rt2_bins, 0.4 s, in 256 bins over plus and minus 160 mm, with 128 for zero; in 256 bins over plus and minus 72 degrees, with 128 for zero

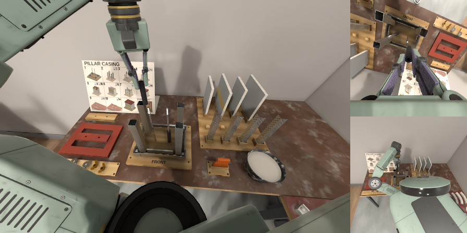R 585 -21 335, -1 0 -100, 6 100 0, 15. Base. Head -17 47. Camera 232 -24 528, 65 -20 -73, -30 -95 0

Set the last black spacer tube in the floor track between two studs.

0 128 123 129 128 128 127 233 128 128 128 128 128
